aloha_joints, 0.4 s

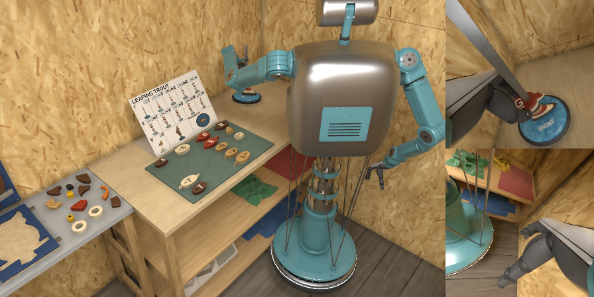R joints -31 28 -18 79 43 -19 -23, 100 -281 638, -28 3 -96, 91 34 -25, 96, tips 15 -12 123, 21 106 124, 4 106 125. L joints 47 35 -17 58 60 -66 -15, 599 382 991, -4 -23 -97, -99 17 1, 34, tips 14 -21 125, 21 -70 126, 4 -70 125. Torso joints 421. Base. Camera -1324 355 1950, 79 7 -61, 5 -100 -5
[0.819, 0.619, -0.289, 1.004, 1.040, -1.157, -0.263, 0.35, 0.014, -0.021, 0.125, 0.021, -0.070, 0.126, 0.004, -0.070, 0.125, -0.536, 0.482, -0.306, 1.386, 0.750, -0.331, -0.407, 1.00, 0.015, -0.012, 0.123, 0.021, 0.106, 0.124, 0.004, 0.106, 0.125, 0.421, 0.000, 0.000, 0.000]

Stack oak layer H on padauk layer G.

[0.881, 0.643, -0.279, 0.941, 1.065, -1.197, -0.315, 0.52, 0.015, -0.014, 0.125, 0.021, -0.080, 0.125, 0.004, -0.079, 0.125, -0.537, 0.482, -0.306, 1.387, 0.750, -0.331, -0.407, 1.00, 0.015, -0.012, 0.123, 0.021, 0.106, 0.124, 0.004, 0.106, 0.125, 0.421, 0.000, 0.000, 0.000]
